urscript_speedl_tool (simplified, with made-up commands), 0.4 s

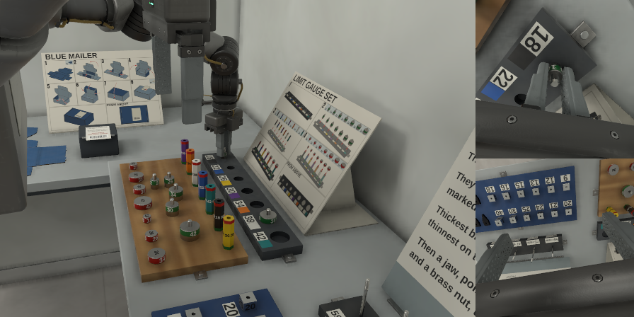R -69 154 513, 0 100 0, -40 0 92, 110. L -25 515 1186, 0 100 0, 67 0 74, 17. Base. Camera 540, 1 41 91, 100 -3 0

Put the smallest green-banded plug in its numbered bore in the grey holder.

right: speedl(in_tool([0.000, 0.000, 0.000, 0.00, 0.00, 0.00]), a=5)
right: rq_move(0)
left: speedl(in_tool([0.001, 0.001, 0.014, 0.00, 0.00, 0.00]), a=5)
left: rq_move(255)
set_base([0.000, 0.000, 0.000])
